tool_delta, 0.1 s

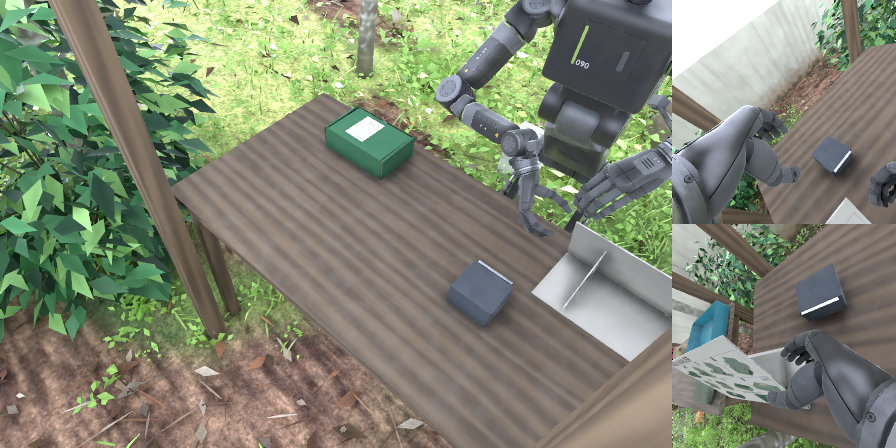R 550 915 761, 76 30 -58, -64 50 -58, 57, tips 15 11 124, 21 83 125, 4 83 125, -13 84 122, -27 85 109. L 504 693 628, -25 97 6, 91 21 37, 57, tips 15 -11 124, 21 -82 125, 4 -83 125, -13 -83 122, -28 -86 109. Base. Camera 1898, -1 77 64, 100 1 0

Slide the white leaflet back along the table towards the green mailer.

R502500507500500500498t500502500i500500500m500500500r500498500l500498500 L500500500500500500501t500500500i500500500m500500500r500500500l500500500 B500500500
